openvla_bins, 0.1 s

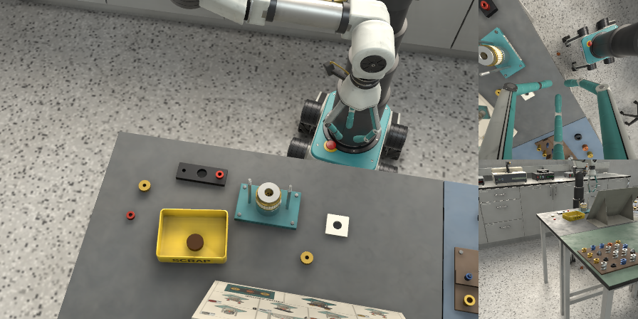R 251 -61 1321, 1 49 87, 94 -30 16, 30, tips 0 -22 199, 18 11 199, -18 11 199. Base. Camera 2065, -1 -49 -87

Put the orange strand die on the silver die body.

128 128 128 128 128 128 44 128 128 128 128 128 128 128 128 128 120 134 128
